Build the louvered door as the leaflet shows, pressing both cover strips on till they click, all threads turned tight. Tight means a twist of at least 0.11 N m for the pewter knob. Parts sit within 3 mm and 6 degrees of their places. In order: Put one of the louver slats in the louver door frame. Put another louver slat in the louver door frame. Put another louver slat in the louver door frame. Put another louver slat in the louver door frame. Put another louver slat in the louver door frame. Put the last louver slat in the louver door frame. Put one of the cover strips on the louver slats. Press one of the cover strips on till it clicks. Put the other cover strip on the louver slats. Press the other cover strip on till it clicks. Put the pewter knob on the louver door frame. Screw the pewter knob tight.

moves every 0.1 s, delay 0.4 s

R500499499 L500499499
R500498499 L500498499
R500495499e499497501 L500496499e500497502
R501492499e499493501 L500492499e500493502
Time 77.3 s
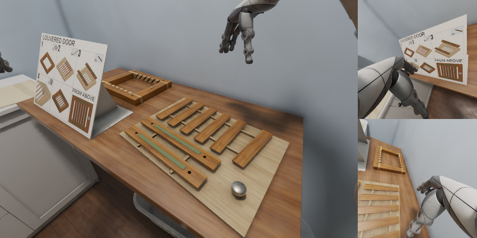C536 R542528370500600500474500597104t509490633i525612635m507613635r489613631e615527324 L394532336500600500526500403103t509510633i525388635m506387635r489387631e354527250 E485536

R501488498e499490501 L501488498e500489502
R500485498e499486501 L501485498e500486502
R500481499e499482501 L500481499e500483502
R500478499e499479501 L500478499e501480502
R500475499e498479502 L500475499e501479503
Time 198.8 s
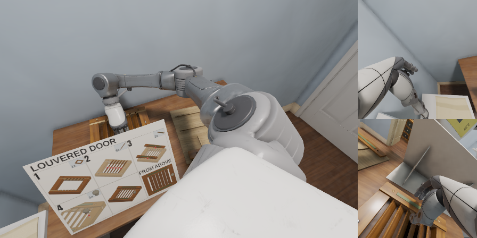C550 R445647356500600501535501406048t513519634i525583635m507583635r489543571e515587370 L350526247500600500581500441103t509510633i525388635m506387635r489387631e373522155 E446550

R552501514
R552501513
R553501509500501499500
R554500505
R554500499499501500500
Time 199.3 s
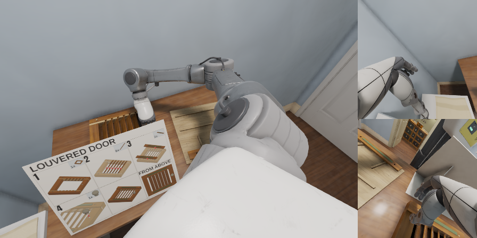C550 R473647364499600500534501406048t513519634i525583635m507583635r489543571e541581373 L350526247500600500581500441103t509510633i525388635m506387635r489387631e373522155 E446550

R553501493499502500500
R552501486
R551501481499501499500e535475487
R548501477499502499500
R547502473499502499500
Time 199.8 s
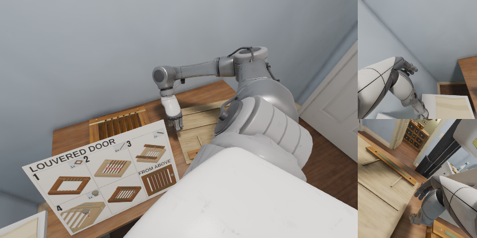C550 R501648368500600500532500405048t513519634i525583635m507583635r489543571e565570370 L350526247500600500581500441103t509510633i525388635m506387635r489387631e373522155 E446550

R547501472498502499500
R546501472
R542502474499501500500
R536504477499502500500
R525510485
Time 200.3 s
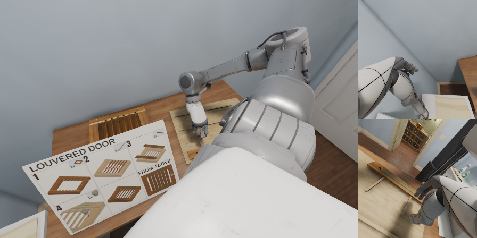C550 R528649358501600500529499404048t513519634i525583635m507583635r489543571e584554363 L350526247500600500581500441103t509510633i525388635m506387635r489387631e372522155 E446550

R513515492
R505512496
hold
R501499499
hold
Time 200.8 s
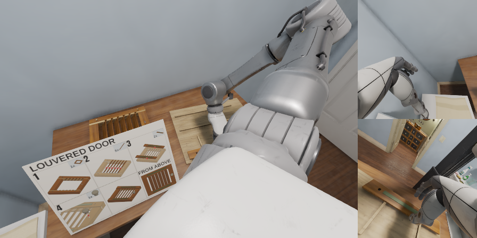C550 R548652346501600498526498404048t513519634i525583635m507583635r489543571e589538359 L350526248500600500581500441103t509510633i525388635m506387635r489387631e372522156 E446550

R500500498
R500505499
R500510500
R501512500
R501511499
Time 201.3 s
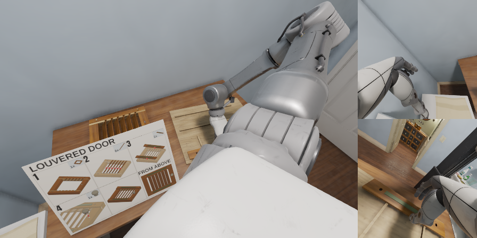C550 R549655346501600498526497404048t513519634i525583635m507583635r489543571e590541358 L350526248500600500581500441103t509510633i525388635m506387635r489387631e372522155 E446550

R501508498
R500506498
R500504499
R500504499
hold
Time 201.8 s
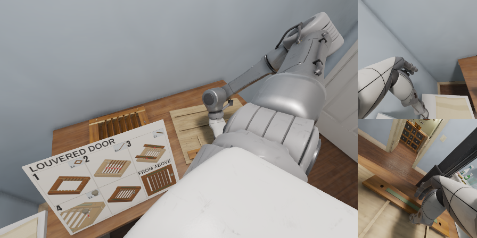C550 R549660346501600497526497404048t513519634i525583635m507583635r489543571e591547358 L350526248500600500581500441103t509510633i525388635m506387635r489387631e372522155 E446550

hold
hold
hold
hold
hold
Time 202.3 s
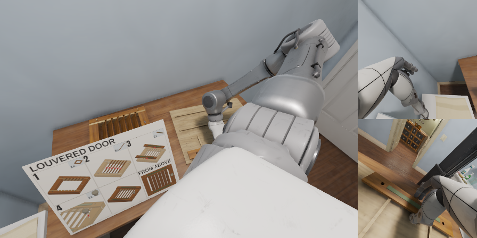C550 R549663346501600497526497404048t513519634i525583635m507583635r489543571e591550358 L350526248500600500581500441103t509510633i525388635m506387635r489387631e372522156 E446550

R500499498
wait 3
Rt500503500i500497500m500497500
Rt501505500i500495500m500495500
Rm500495500
Rt501504500i500495500m500495500
Rt501504500i500495500m500495500
Rt500499500m500495500
Rt500503500i500499500m500499500
Rt501510498i500497499m500497498r500500498
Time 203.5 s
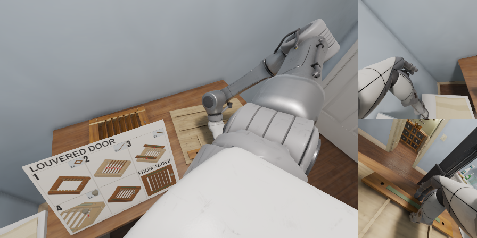C550 R549663345501600498526497404040t514522634i525579635m507579635r489543571e591550358 L350526248500600500581500441103t509510633i525388635m506387635r489387631e372522156 E446550

Rt502518496i500495498m500495497r500500497
Rt501518495i499493498m499493497r500500497
Rt501517496i499491498m499491498r500500497
Rt501516497r500500497
Rt501516497r500500497
Rt501516496r500500497
